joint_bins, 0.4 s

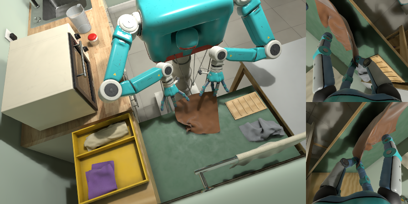R joints 69 46 -98 141 26 -88 116, 333 -150 864, 53 7 -85, 85 1 53, 0, tips 0 -4 124, 76 0 122, 0 3 127, -76 0 122. L joints 39 30 -69 134 15 -99 87, 334 73 867, 53 -18 -83, -85 -1 -53, 0, tips 0 2 124, 76 0 122, 0 -6 127, -80 0 121. Torso joints 464. Base. Camera 774 -264 1773, -48 0 -88, 25 96 -14

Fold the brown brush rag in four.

160 151 158 122 204 158 92 0 128 128 128 128 128 128 128 128 128 128 128 128 153 123 169 126 192 102 133 0 128 128 128 128 128 128 128 128 128 128 128 128 128 128 128 128
